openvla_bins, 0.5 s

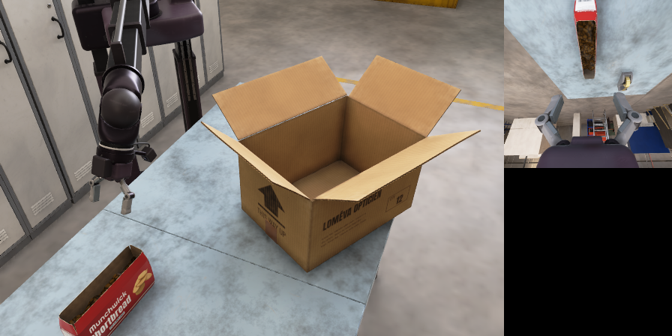R -278 77 839, -18 95 23, 88 27 -40, 70. Camera 1687, -3 -79 -61

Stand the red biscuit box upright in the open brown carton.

129 160 153 128 128 128 254
